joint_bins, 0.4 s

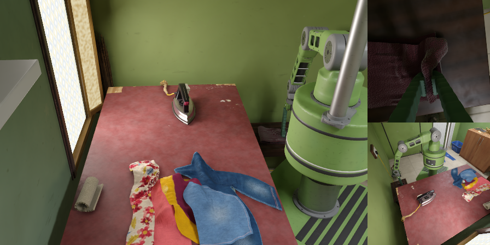R joints 53 97 59 0 23 -6, 431 -481 462, 0 0 -100, -74 -68 0, 8. Torso joints 20. Camera -276 1202 1638, 57 -62 -54, -74 -67 -1

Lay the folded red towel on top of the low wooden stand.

128 123 137 128 124 104 0 128
